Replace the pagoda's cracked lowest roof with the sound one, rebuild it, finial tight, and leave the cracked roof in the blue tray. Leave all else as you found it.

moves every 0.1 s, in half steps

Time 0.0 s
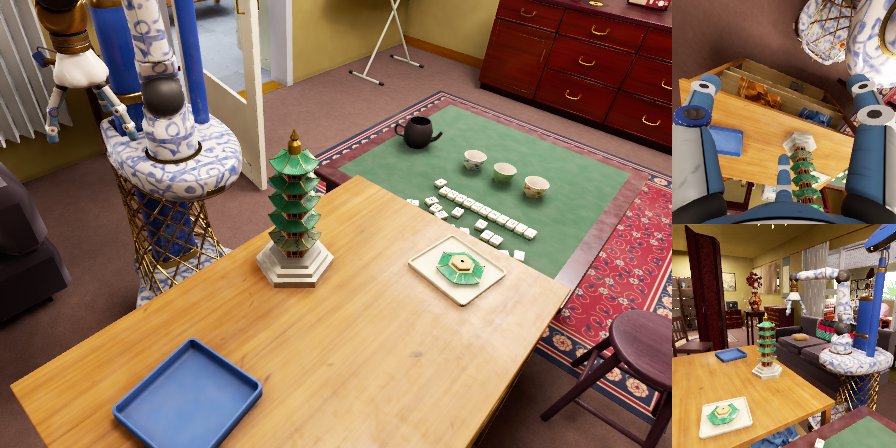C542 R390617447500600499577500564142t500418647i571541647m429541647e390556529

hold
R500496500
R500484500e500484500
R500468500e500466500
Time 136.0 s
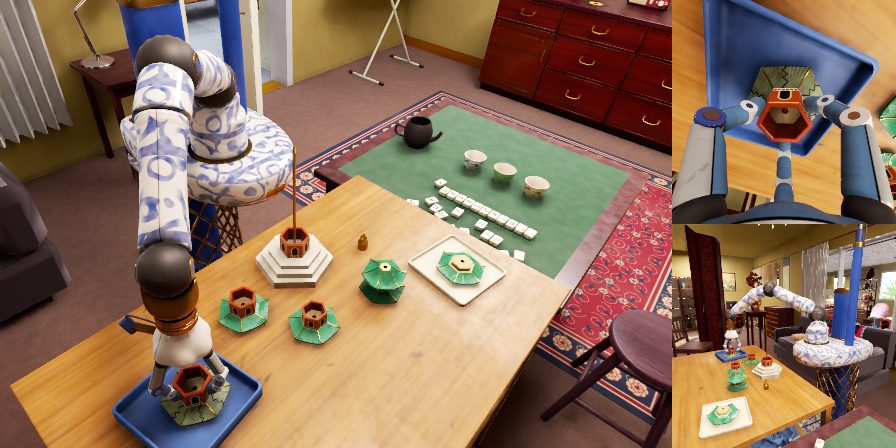C542 R451680348501600493569505573050t500468647i529516647m471517647e440576421

Rt500514495
hold
hold
R500474500
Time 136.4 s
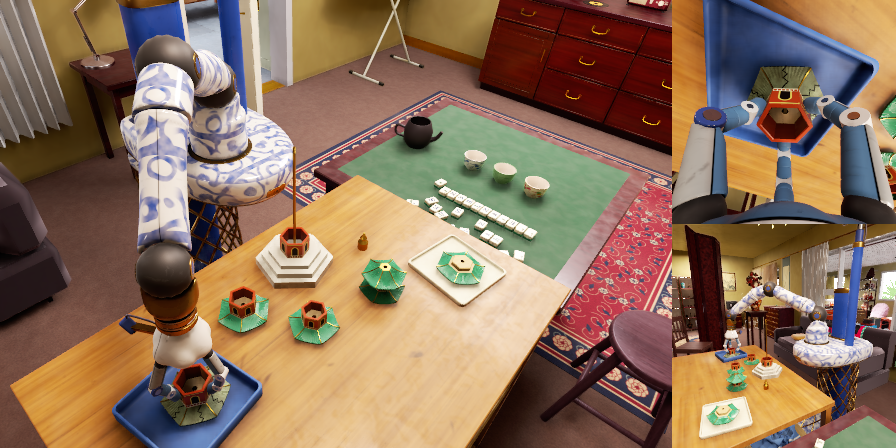C542 R450680348501600493569505573049t500469646i528517647m471517647e440576421

R502448501
R504424501
R509414505
R530418518502494501500
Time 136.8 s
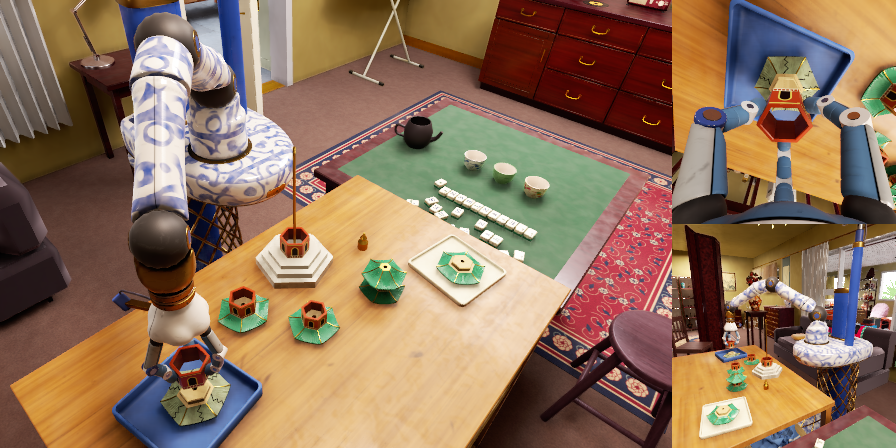C542 R452664348501600492568505573049t500469646i528517647m471517647e440568425

R554434534502490501500
R579458547500488500500
R592476555500486500500
R599486559500484500500
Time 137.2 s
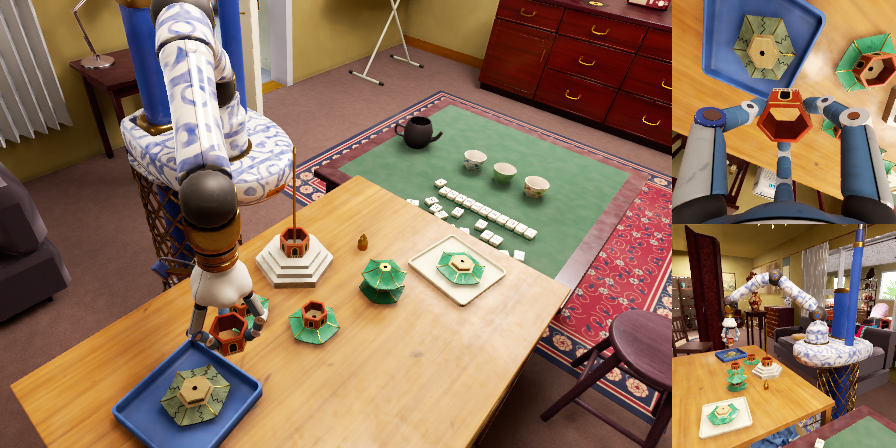C542 R469656359501600492561505579049t500469646i528517647m471517647e445559433

R599488559502484501500
R599488559502484501500
R599488557500484500500
R599488559500484500500
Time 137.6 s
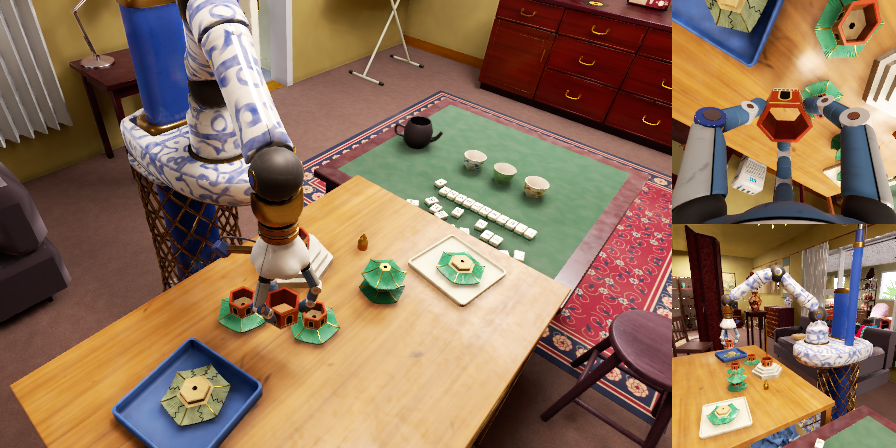C542 R489654371502600492552506585049t500469646i528517647m471517647e453554439

R597486559500484500500
R599488559503484499500
R600488560503484499500
R599490557500484500500
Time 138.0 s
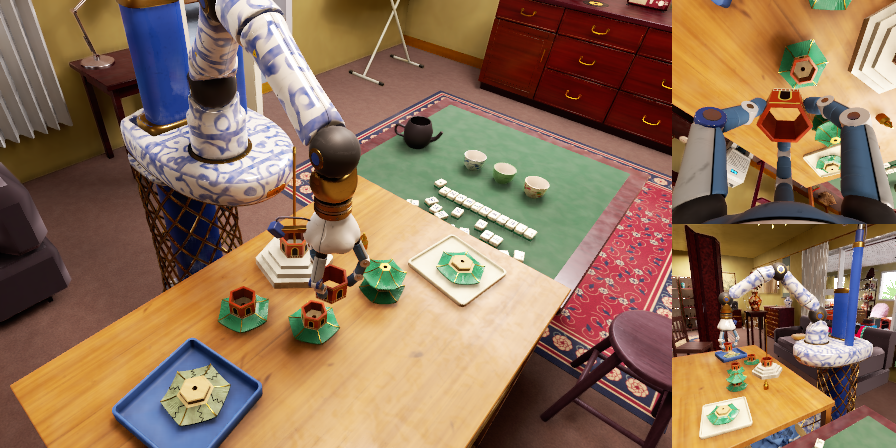C542 R510651383503600493541505591049t500469646i528517647m471517647e461553444

R599494559500482500500e548502522
R597498559501482498500
R599500557501484498500
R601504558501484498500
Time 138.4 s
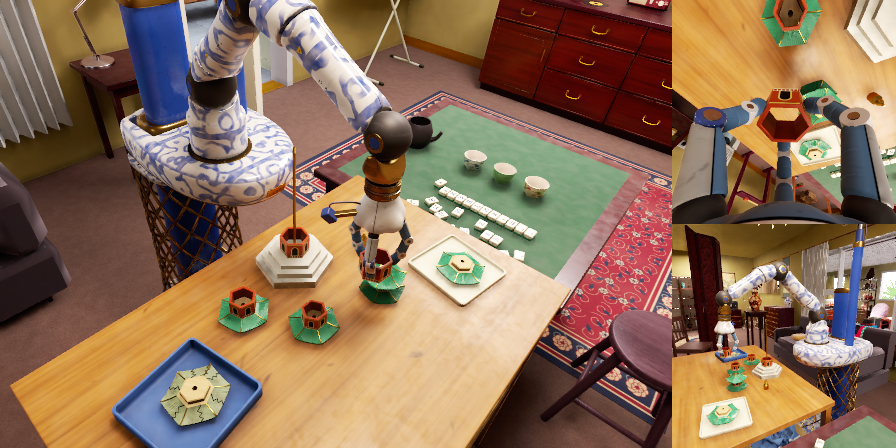C542 R531651396504600494530505595049t500469646i528517647m471517647e471554448

R600508560500482500500
R599510559500482500500
R597510559501482498500
R599510559501482498500
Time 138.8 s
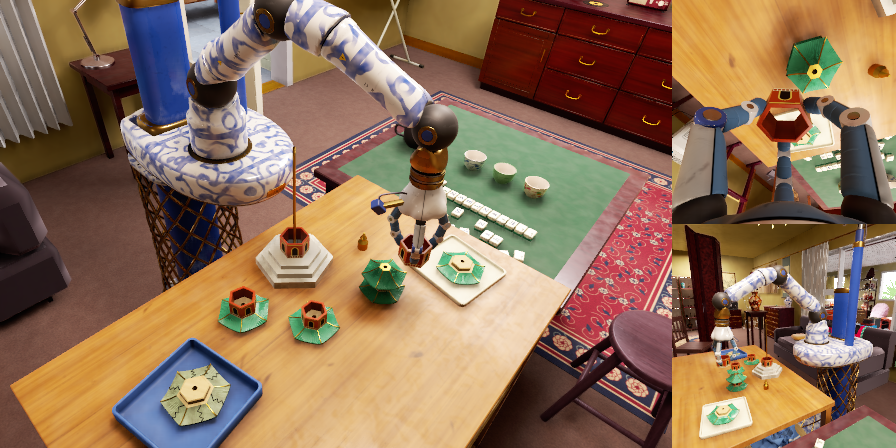C542 R551653408504600495517504598049t500469646i528517647m471517647e482560450

R599510559500482500500
R599510559500482500500
R599512557501484498500
R599512557501484498500t500512496i483489493m518490493
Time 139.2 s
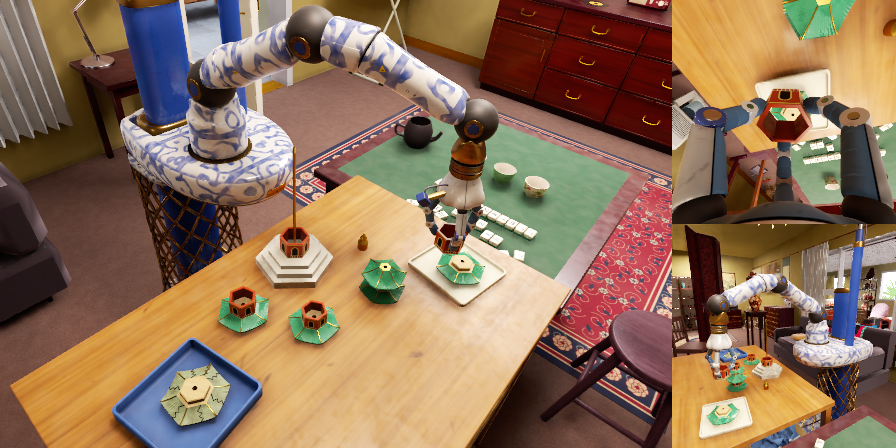C542 R572655421505600496505504600049t500469646i528517647m471517647e495570454

R592510555499484497500
R574508545499486497500
R553506532499490497500
R527502515
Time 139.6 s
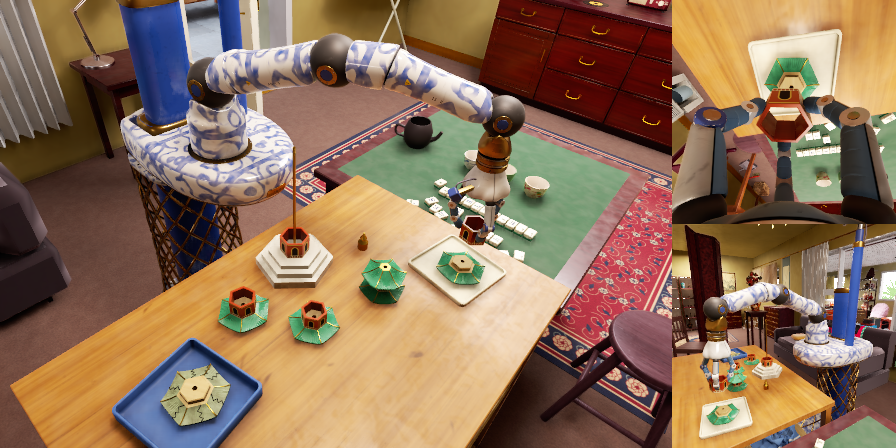C542 R586657429506600495496505600049t500469646i528516647m472517647e506583459

R509500505500498500500
hold
hold
R497518501
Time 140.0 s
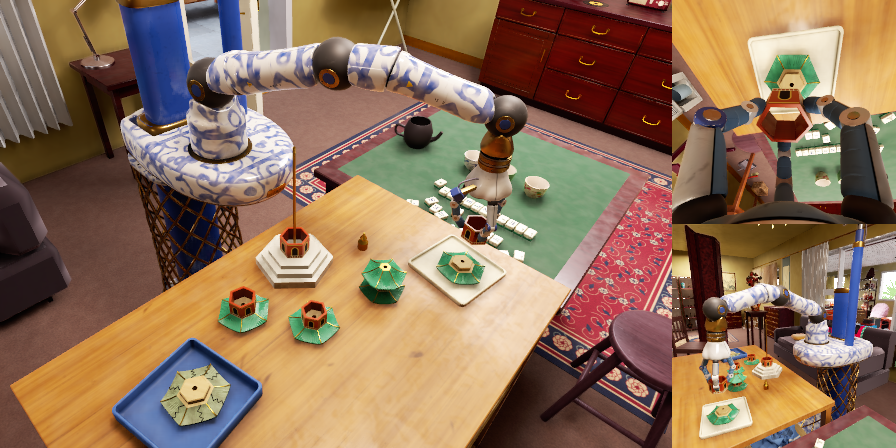C542 R586657430506600496496505600049t500469646i528516647m472517647e507585460

R494540504500502500500
R494556504
R494560504500502500500
R496554505
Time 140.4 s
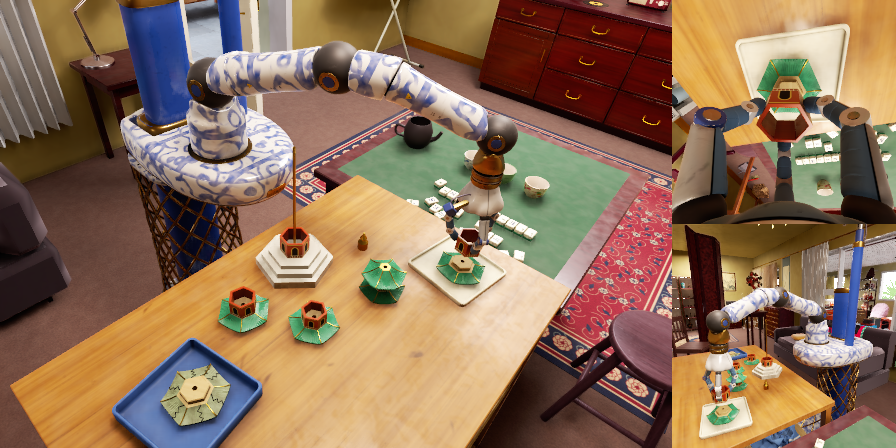C542 R585668431505600496497504600049t500469646i528516647m472517647e507586459

R497546503
R499538502
R500532500
R500520500
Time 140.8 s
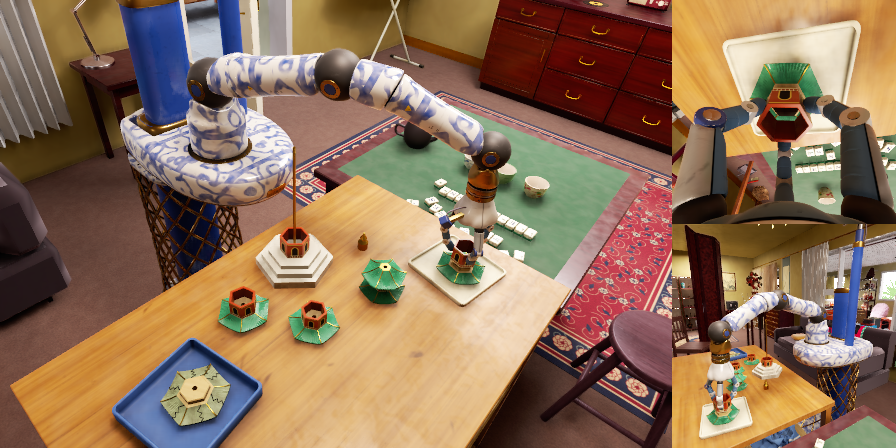C542 R585676431505600496497505600049t500469646i528516647m472517647e508590459

hold
Ri482491493m517489493
hold
hold
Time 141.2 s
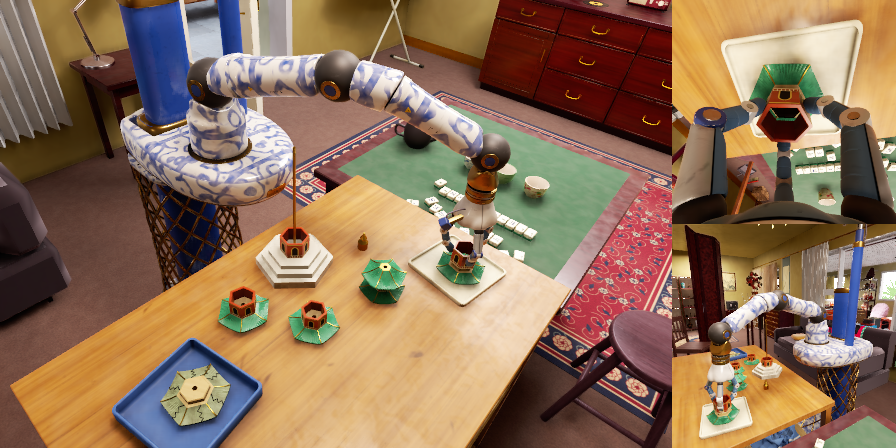C542 R585677431505600496497505600049t500469646i528517646m471516647e508590459

R498502499
R498504499
R498508499
R500510500
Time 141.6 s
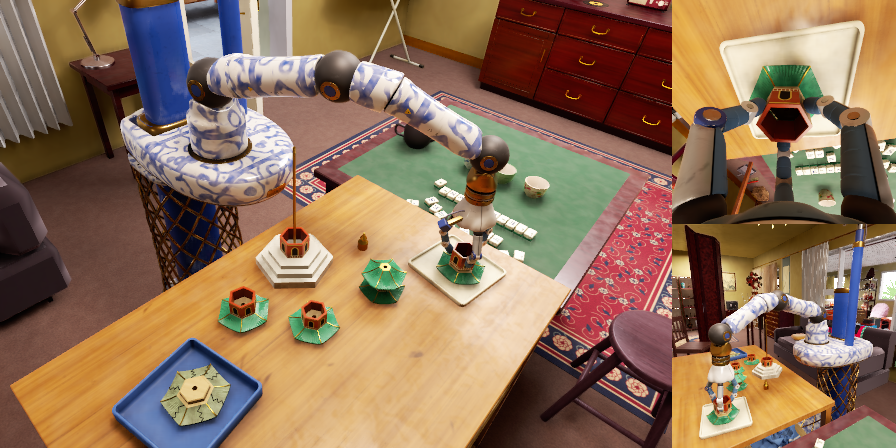C542 R585678431505600496497505600049t500469646i528517646m471516647e508591459

R500512500
R500512500
R498512499
R498512499
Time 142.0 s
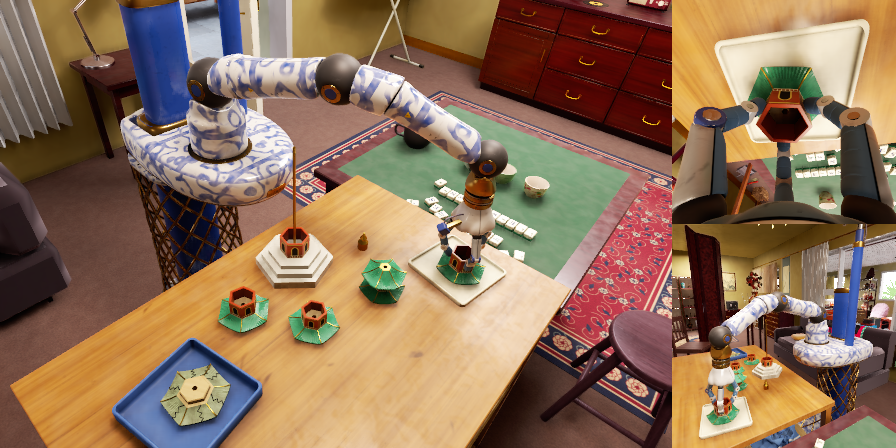C542 R585680431505600496497505600048t500469646i528517646m471516646e508592458

R500512500
R500498500
R500498500
hold
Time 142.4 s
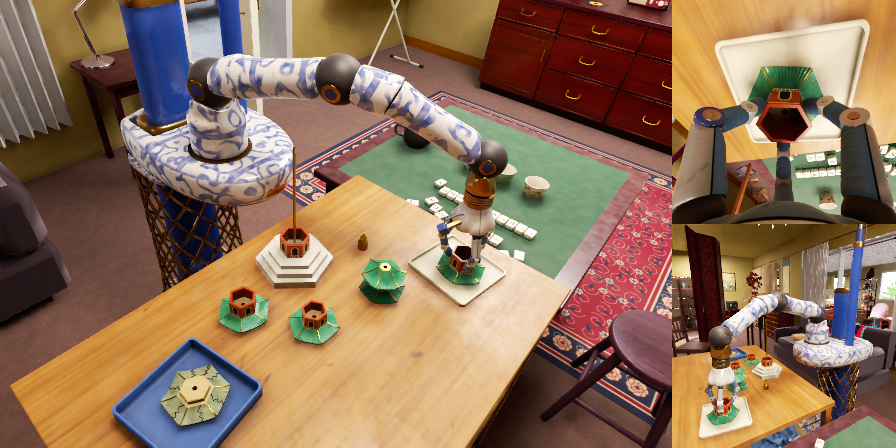C542 R585680431505600496497505600048t500469646i528516646m471516646e508592458

Ri484490493m518491493
hold
hold
Rt500508498i490494497m511494497
R499498502t500501500i498499500m502499500
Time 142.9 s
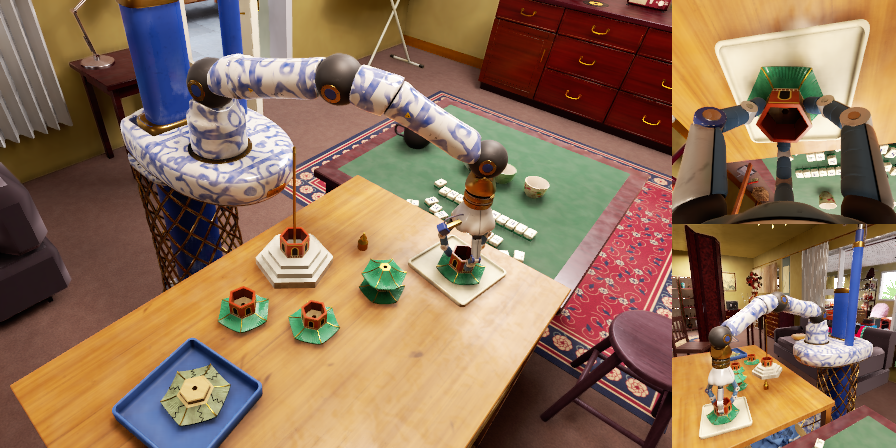C542 R585680431505600496497505600049t500469646i528516646m471516646e508592458

Rt500499500i500501500m499500500
R500496500t500499500i501501500m499500500
R500486500t500498500i501501500m498501500
R500476500t500498500i502501500m498501500
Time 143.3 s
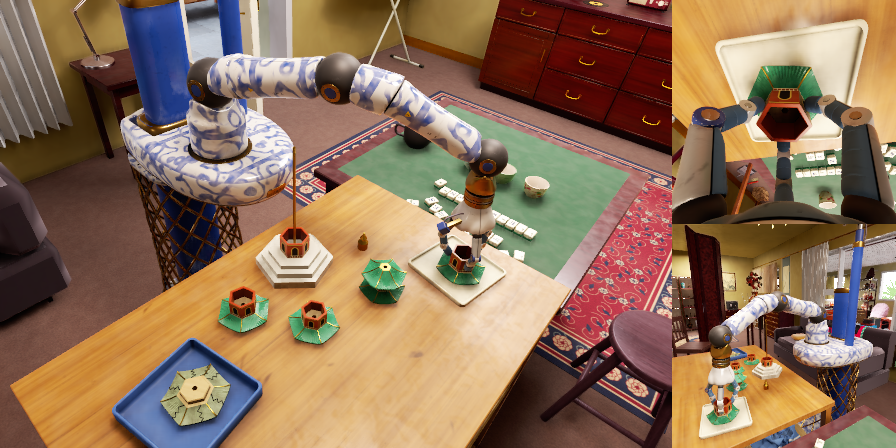C542 R585679431505600496497505600053t500466647i530517647m469517647e508591458

R500472500t500492500i506503500m494504500
R501472498498498499500t500487500i511506500m490506500
R502476494498490499500t500484500i514508500m486508500
R505482491496482501500t500483500i516509500m484509500
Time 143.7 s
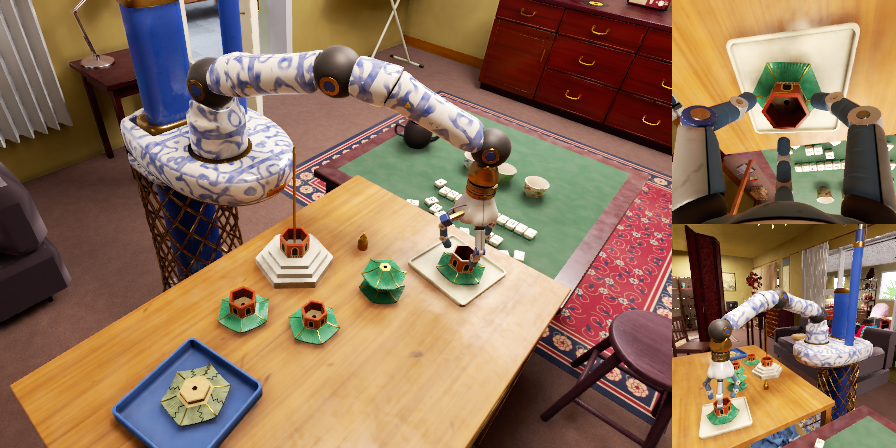C542 R585673431506600495494506600075t500454647i539523647m460523647e507588459

R508488488493474502500t500482500i516510500m484510500
R510494489493468502500t500482500i517510500m484510500
R511494485493466502500t500484499i515509499m486509499
R509494484493466502500m491505499
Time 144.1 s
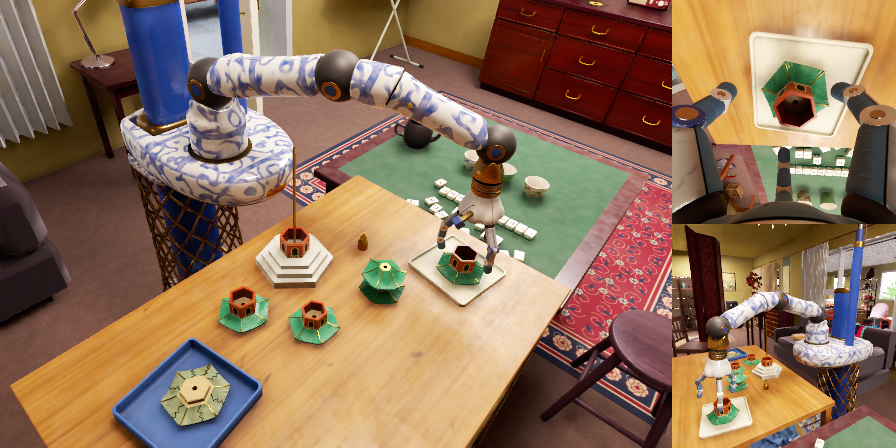C542 R587672428506599491473510596120t500432647i559534647m441534647e508591459

R509494486491466501500
R509496486492466499500t500498500i502501500
R509496486494472500500
R506498489494478498500
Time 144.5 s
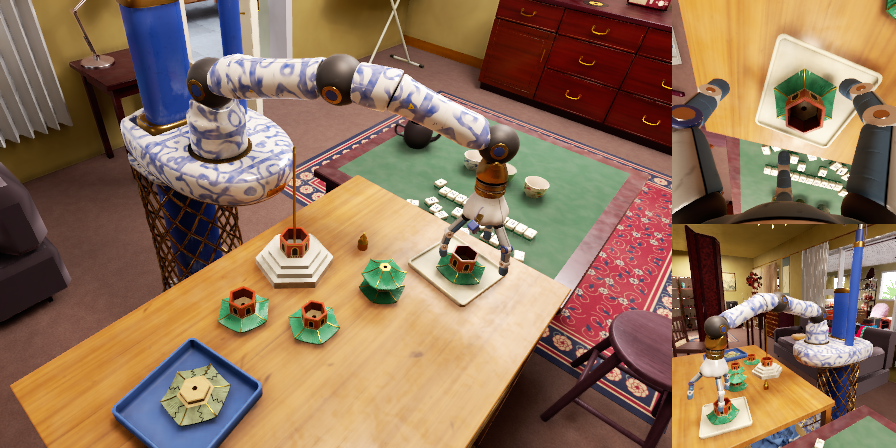C542 R589670425508599488452515586131t500427646i564537646m437536646e509593459

R504498495496488499500
hold
hold
hold
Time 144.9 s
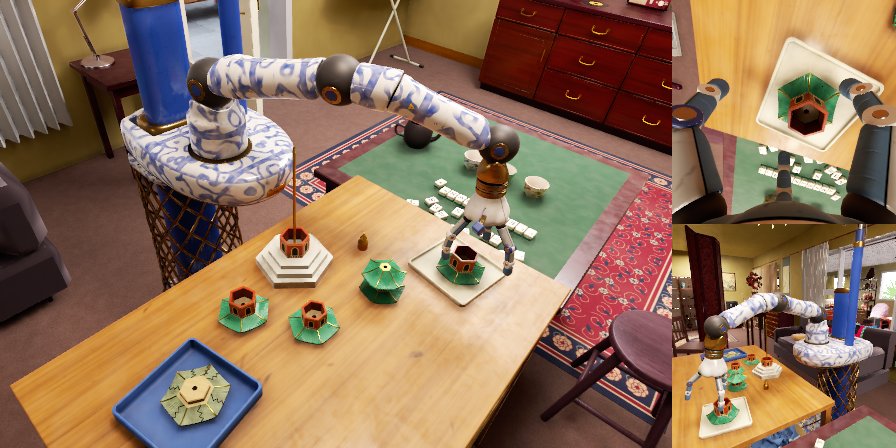C542 R589670424509599486447516583131t500427646i564537647m437536646e509592459

R500518500500502500500
R500536500500504500500
R500552500
R498556499
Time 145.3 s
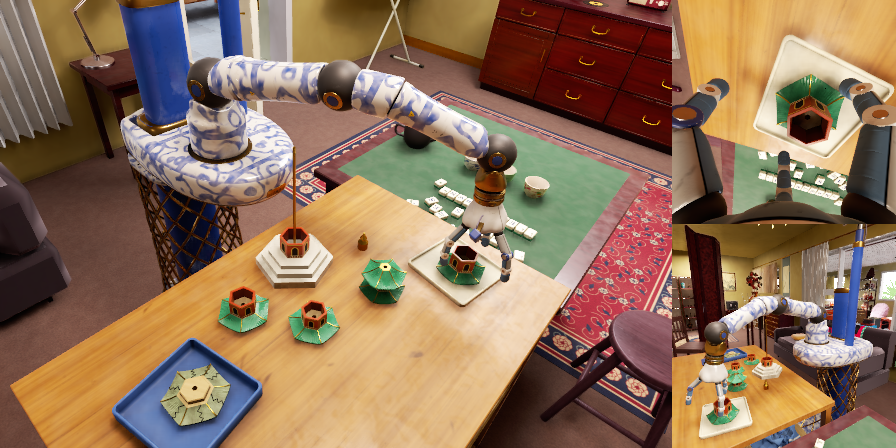C542 R590675424509599486448516584131t500427646i564537647m437536646e509596459

R500554500
R500548500
R500534500
R500520500t500504500i498498500m503498500
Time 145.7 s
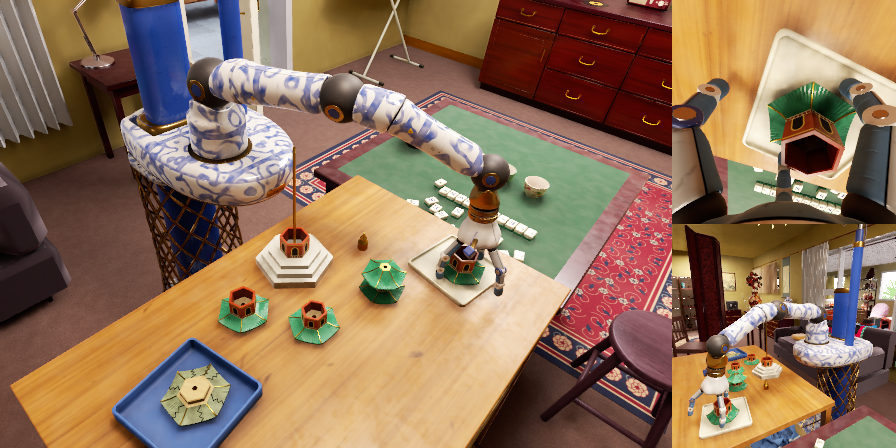C542 R590687424509599486448516584131t500427646i564537647m437536646e511602458

R501508498t500510500i493496500m508496500
Rt500513500i490494500m511494500
Ri489494500m511493500
R499502502t500506500i489494500m510494500
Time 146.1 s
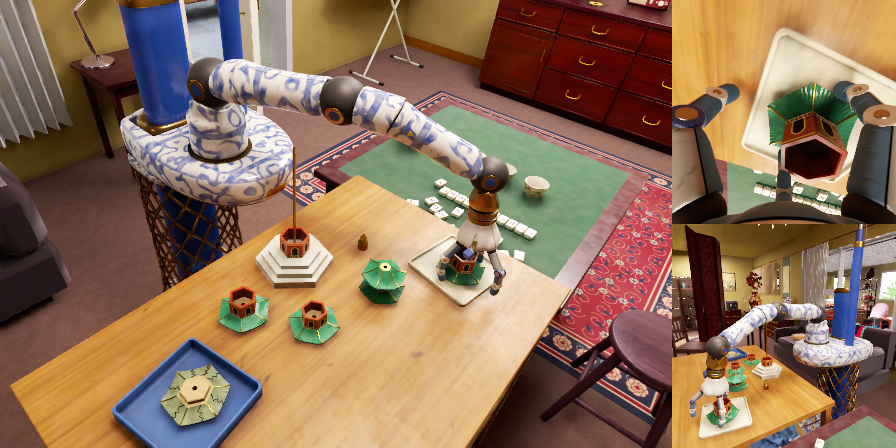C542 R590688424509599486449516584113t500439646i558533646m443532646e511603458

Rt500503500i499500501m500500501
Rt500504500
Rt500496500i495499501m505499501
R499502502t500497501i489495501m511495501
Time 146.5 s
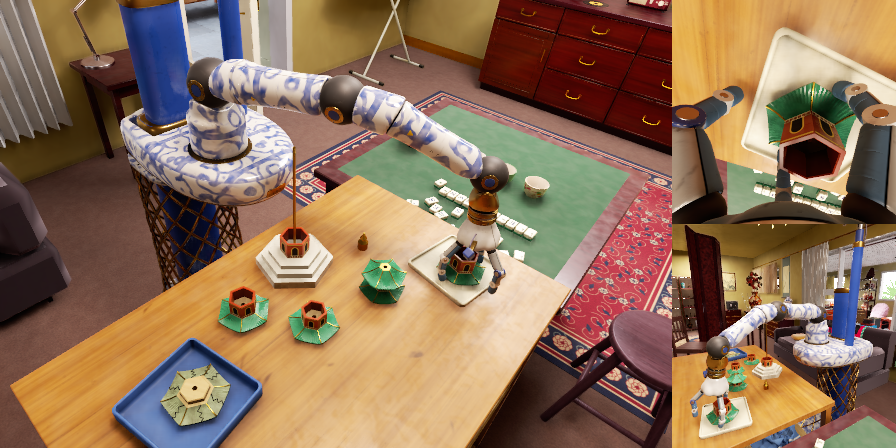C542 R590688424509599486449516584112t500440647i558532646m443531646e511602458

R497502503t500502501i483492501m517492501
R497502503t500508501i480490501m520490500
R497504503
R497504503i481493500
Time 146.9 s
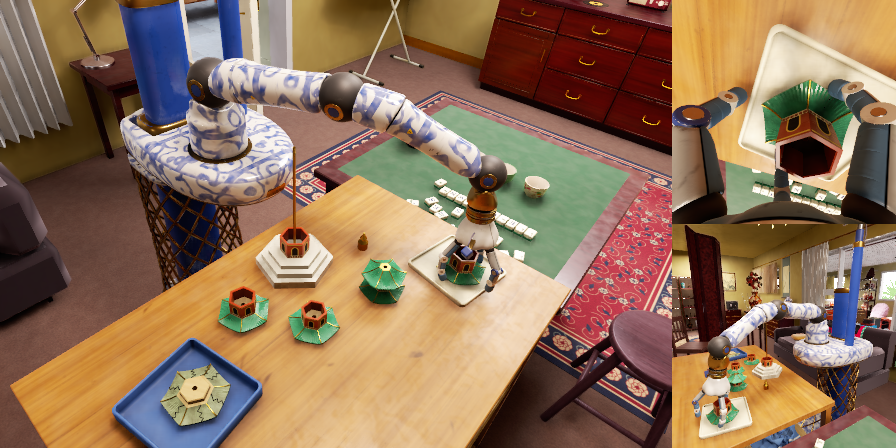C542 R589688425508599486449516584103t500446648i557527647m444526646e510601458

R497504503
R497504503
hold
hold
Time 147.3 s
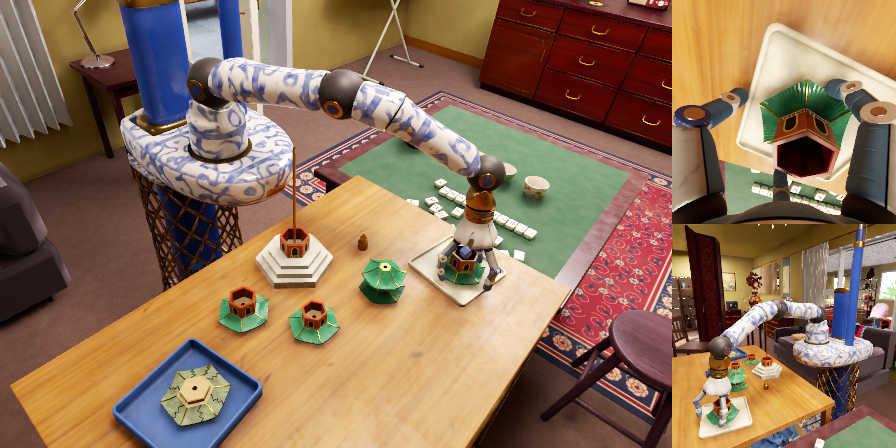C542 R588688425509599486449516584102t500447648i557525646m444524646e510599458

hold
hold
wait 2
R499480502502500501500
R500452500504500501500
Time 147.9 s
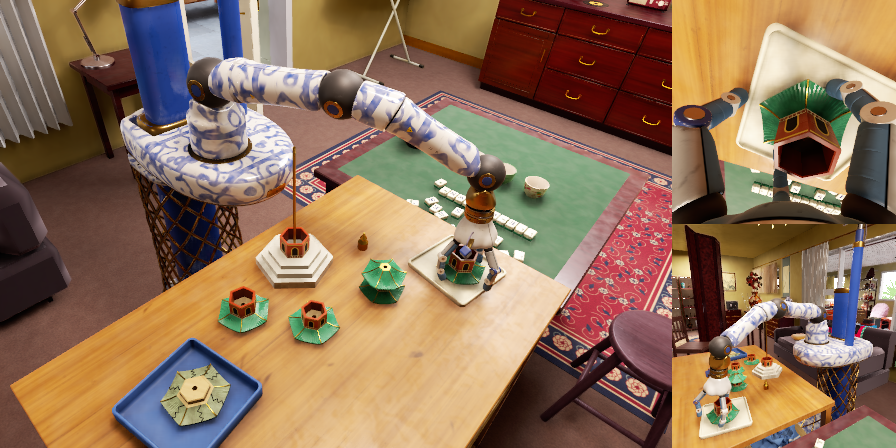C542 R588687426508599487449515584101t500447648i557525646m444524646e510599458

R503418499504500501500
R500400500505500504500
R492390499507502504500
R479390500507506504500
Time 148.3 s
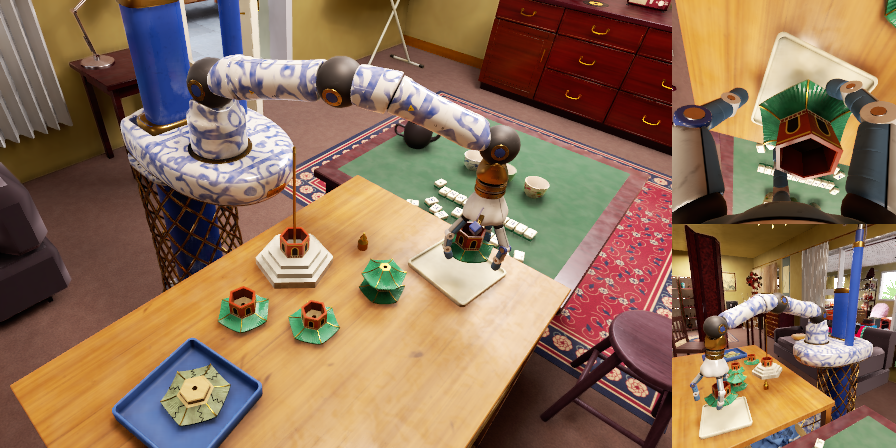C542 R588668426506599491449511585101t500447648i557525646m444524646e508592458

R458398499503514503500
R437408501501520503500
R424414501502524501500
R420420501502524501500
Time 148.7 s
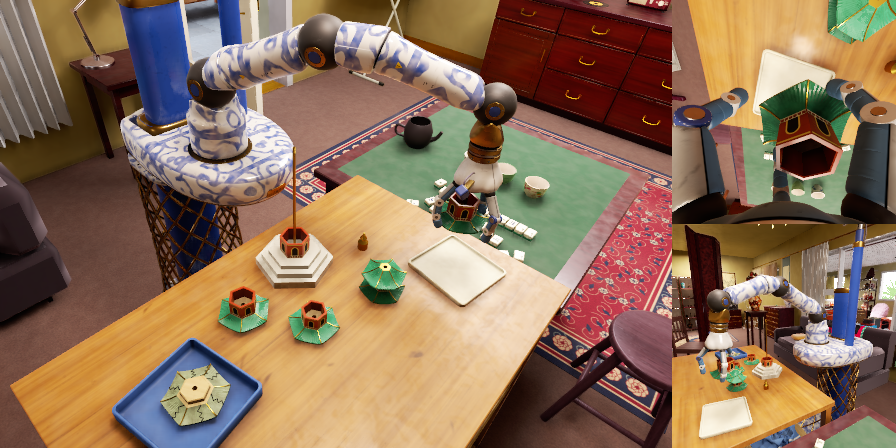C542 R577648426505600491460510591101t500447648i557525646m444524646e498572458

R418422501502526501500
R418422501501526503500
R418420501501526503500
R418422501501526503500
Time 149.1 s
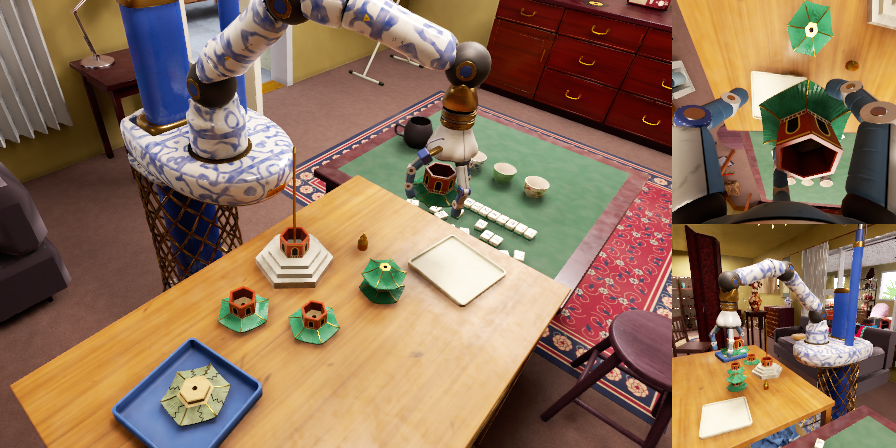C542 R560632426503600491477509597101t500447648i557525646m444524646e484554461

R418420501501526503500
R418422501501526503500
R418422501502526501500
R416424500500526500500
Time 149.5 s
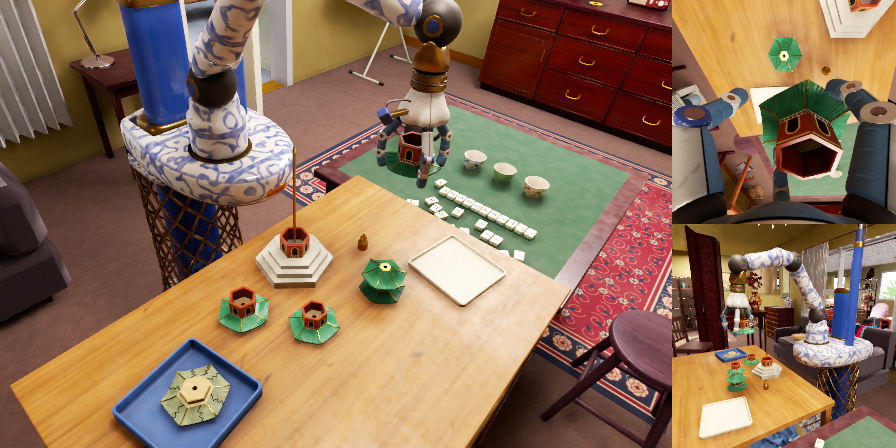C542 R543616426502600491495509599101t500447648i557525646m444524646e470542467

R409432502499526502500
R405444503501528503500
R396460502501528503500
R392474503502528501500
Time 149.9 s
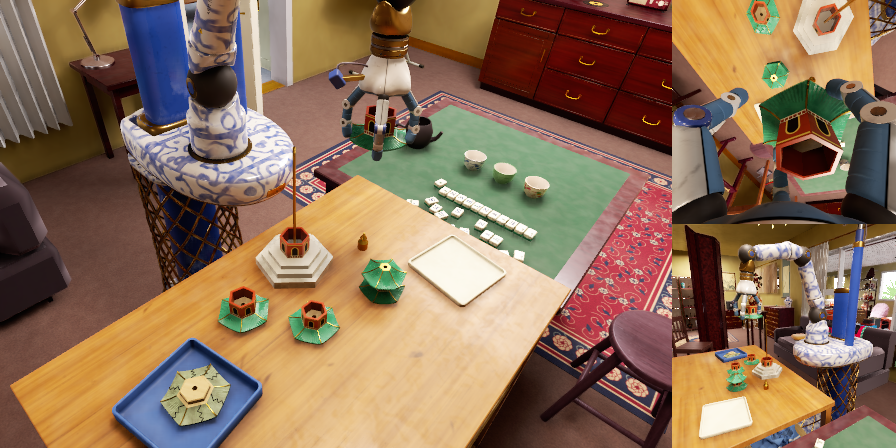C542 R524604426500600491514509599101t500447648i557525646m444524646e456534477

R387486503502526501500
R387496503501526503500
R387500503501526503500
R391500505501526503500
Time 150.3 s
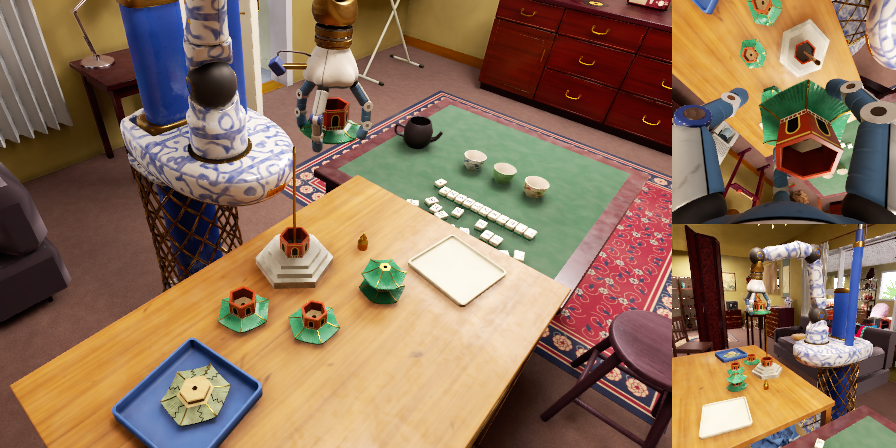C542 R500603427499600491532509594101t500447648i557525646m444524646e444530489

R406506503501522503500
R428514502499516502500
R460524500
R485528501502504501500
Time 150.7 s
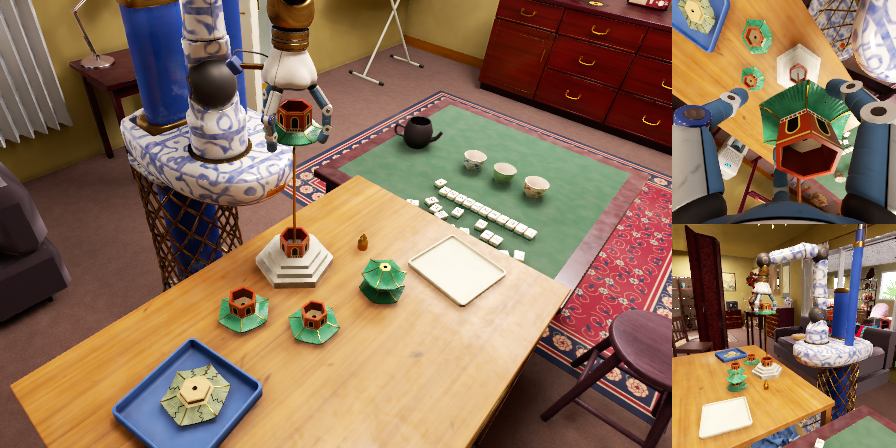C542 R486605427497600491543509590101t500447648i557525646m444524646e438529496

R496520499
R498508499
hold
hold
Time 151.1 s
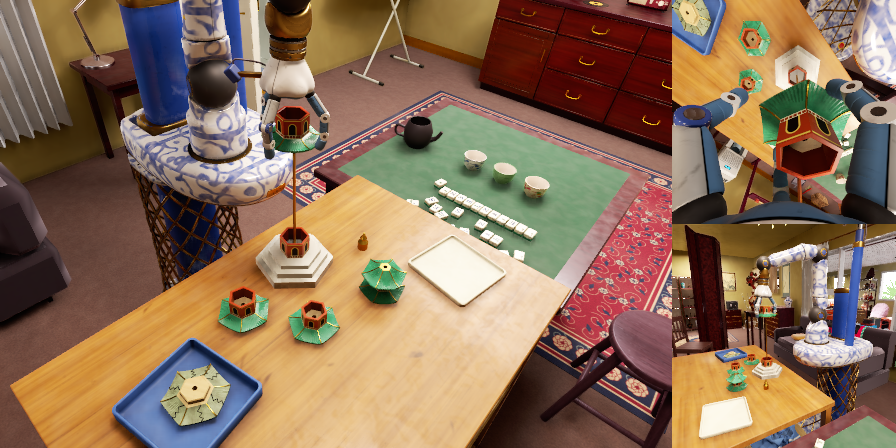C542 R485608427497600492544508589101t500447648i557525646m444524646e438529496

hold
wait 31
R503504499
R503508499499498502500
R503512499
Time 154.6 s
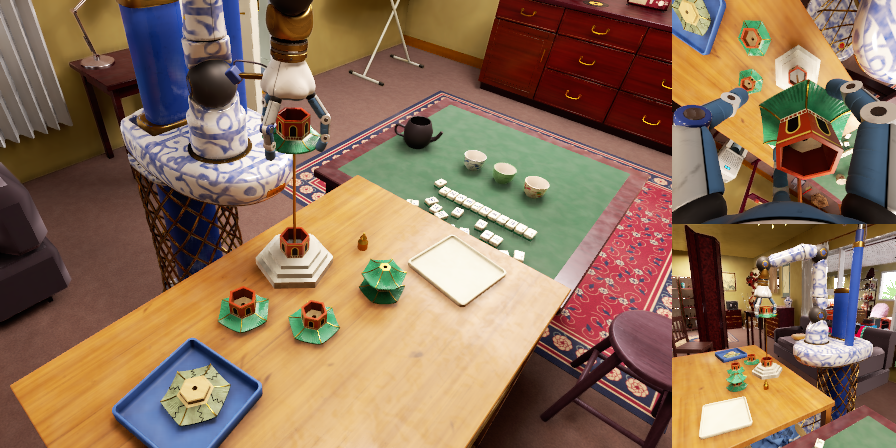C542 R485609427497600492544508590101t500447648i557525646m444524646e439529495

R500512500
R500514500
R500514500
R500516500
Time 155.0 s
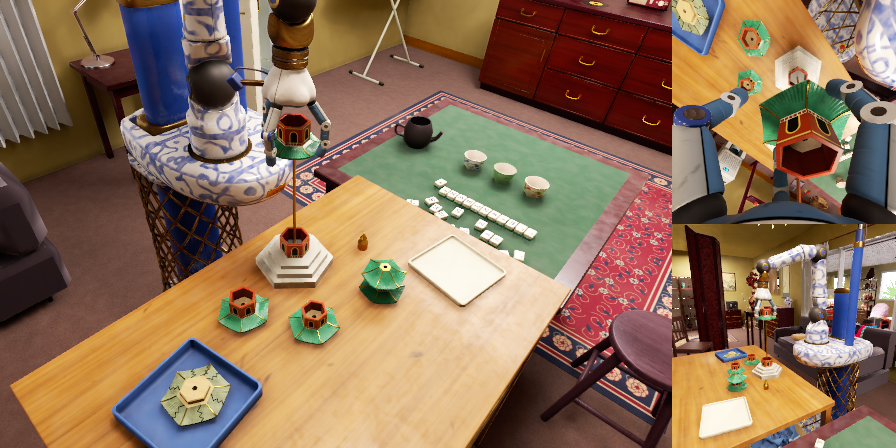C542 R485612427496600492543509590101t500447648i557525646m444524646e439529494

R500520500
R500526500
R500530500501500498500
R498534499508500494500
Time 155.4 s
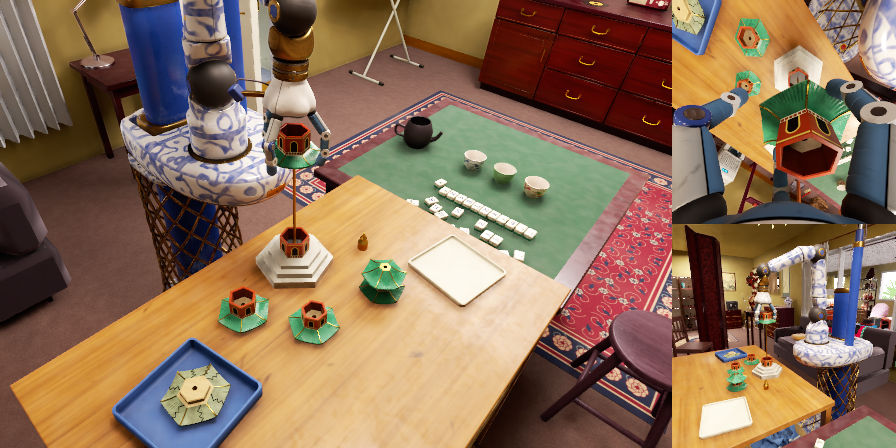C542 R485618427497600492543509590101t500447648i557525646m444524646e440529493

R499536497518500491500
R499540496525500487500
R497544495530500485500
R497544495533500483500
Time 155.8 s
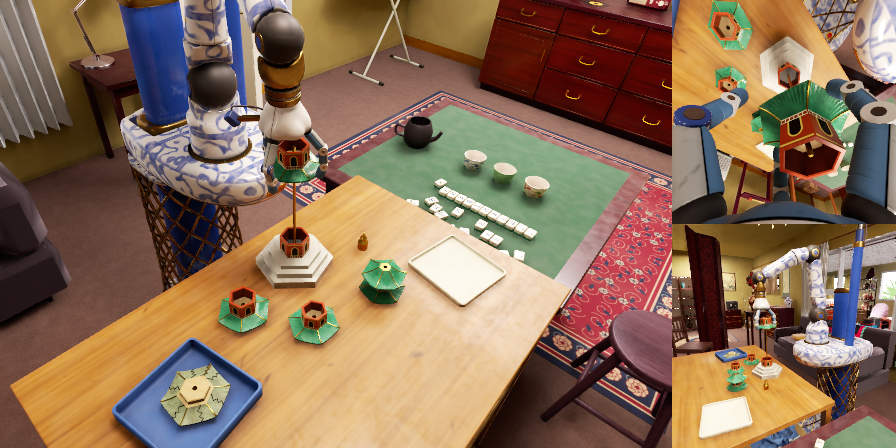C542 R485626427505600509543490590101t500447648i557525646m444524646e443530485

R498546493532500485500
R497548495528500486500
R499548496523500488500
R499550497515502492500
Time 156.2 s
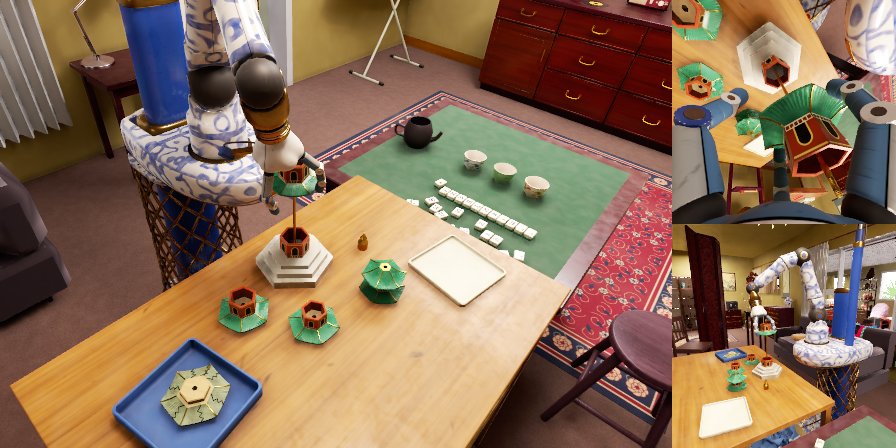C542 R485636427514595528540468586101t500447648i557525646m444524646e447534471

R499556497509502497500
R499560497505500497500
R501560498505500497500
R500560500505500497500
